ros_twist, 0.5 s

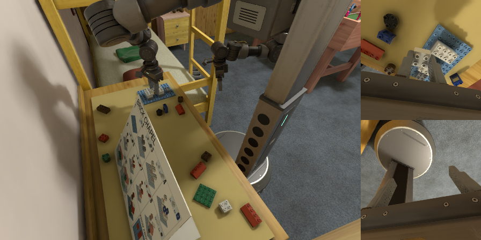R 230 16 21, -11 -14 -98, 67 -74 3, 110. L 340 410 99, 0 0 -100, 100 8 0, 30. Base. Camera -339 788 665, 54 -43 -72, -64 -77 -1

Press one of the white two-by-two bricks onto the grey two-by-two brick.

right_twist: {linear: {x: 0.000, y: 0.000, z: 0.000}, angular: {x: 0.00, y: 0.00, z: 0.00}}
right_gripper: {position: 0.110}
left_twist: {linear: {x: 0.061, y: -0.180, z: -0.018}, angular: {x: 0.00, y: 0.00, z: -0.56}}
left_gripper: {position: 0.000}
cmd_vel: {linear: {x: 0.000, y: 0.000}, angular: {z: 0.000}}
